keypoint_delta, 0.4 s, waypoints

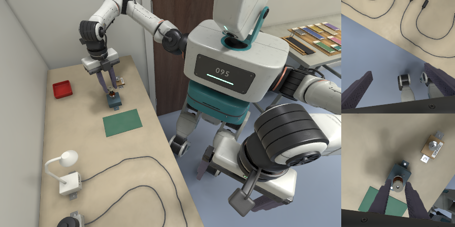R -254 557 573, 0 100 -1, 75 0 66, 34. L 153 439 111, 0 100 0, -86 0 51, 128. Base. Camera 654, 3 79 61, 100 -4 0

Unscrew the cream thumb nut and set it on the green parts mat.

R500500500487501544513500456 L500500500 B500500500
